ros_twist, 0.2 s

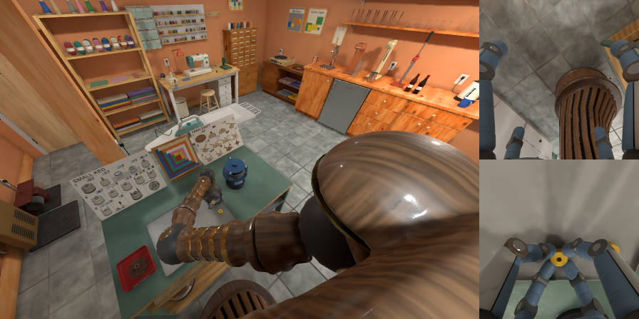R 636 -223 824, -1 0 -100, 73 -69 0, 21, tips 0 -21 177, 20 -1 178, 0 20 177, -20 0 178. L 50 563 866, 0 0 -100, 97 23 0, 195, tips 0 110 179, 110 0 179, 0 -110 179, -110 0 179. Base. Head -36 46. Camera 98 -45 1791, 56 -41 -72, -59 -81 0

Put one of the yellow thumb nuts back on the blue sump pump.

right_twist: {linear: {x: 0.008, y: -0.009, z: 0.122}, angular: {x: 0.02, y: -0.01, z: 0.09}}
right_gripper: {position: 0.006}
right_thumb: {thumb_x: 0.000, thumb_y: 0.000, thumb_z: 0.000}
right_index: {index_x: 0.000, index_y: 0.000, index_z: 0.000}
right_middle: {middle_x: 0.000, middle_y: 0.000, middle_z: 0.000}
right_ring: {ring_x: 0.000, ring_y: 0.000, ring_z: 0.000}
left_twist: {linear: {x: 0.000, y: 0.000, z: 0.000}, angular: {x: 0.00, y: 0.00, z: 0.00}}
left_gripper: {position: 0.195}
left_thumb: {thumb_x: 0.000, thumb_y: 0.000, thumb_z: 0.000}
left_index: {index_x: 0.000, index_y: 0.000, index_z: 0.000}
left_middle: {middle_x: 0.000, middle_y: 0.000, middle_z: 0.000}
left_ring: {ring_x: 0.000, ring_y: 0.000, ring_z: 0.000}
cmd_vel: {linear: {x: 0.000, y: 0.000}, angular: {z: 0.00}}
head: {pan: 0.00, tilt: 0.00}
